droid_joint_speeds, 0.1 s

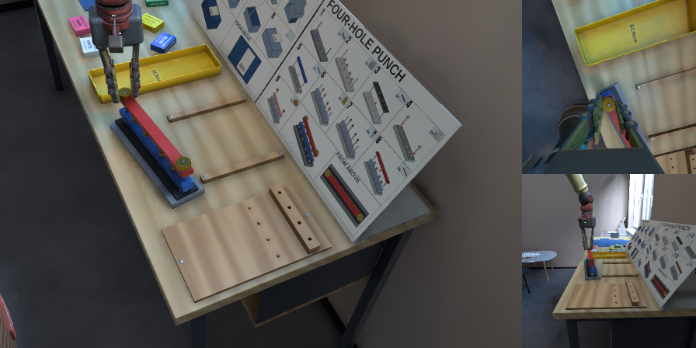R joints -42 48 33 64 0 34 -30, 528 442 108, 0 -1 -100, 95 -32 0, 25. Torso joints 404. Camera 264 -408 869, 39 52 -76, 85 -51 9

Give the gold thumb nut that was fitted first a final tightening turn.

[0.00, 0.00, 0.00, 0.00, -0.01, 0.01, 0.46, 0.88, 0.000]
